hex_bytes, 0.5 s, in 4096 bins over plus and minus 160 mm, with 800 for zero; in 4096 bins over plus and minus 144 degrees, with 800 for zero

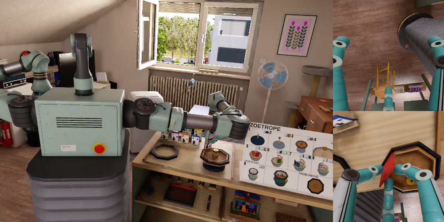R 267 577 1140, -4 100 5, 47 6 -88, 22, tips 0 -19 146, 16 10 146, -17 10 146. L -592 426 1112, 0 100 0, 100 0 10, 142, tips 0 82 147, 71 -41 147, -71 -41 147. Base. Camera 1588, 2 34 94, 100 -6 0

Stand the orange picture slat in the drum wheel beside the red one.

79E5506DC7D180B8B1D82800800800800800800800800800800800800800800800000800800800800800800800800800800800800
